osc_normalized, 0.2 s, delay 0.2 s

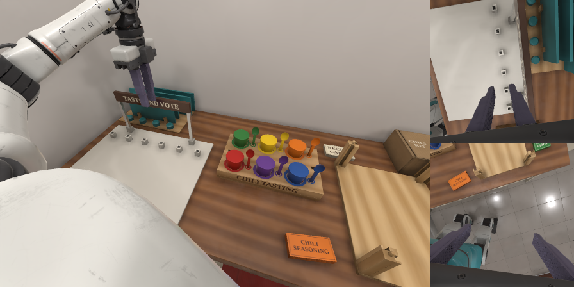R 299 -250 386, 0 0 -100, 0 -100 0, 128. L 383 581 225, 0 -1 -100, 90 44 -1, 30. Base. Head 43 42. Camera 131 56 527, 54 50 -67, 68 -74 0

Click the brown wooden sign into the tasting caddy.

[0.000, 0.000, 0.000, 0.000, 0.000, 0.000, -1.00, 0.057, 0.093, -0.015, 0.000, 0.000, 0.000, 0.54, 0.000, 0.000, 0.000, 0.000, 0.000]
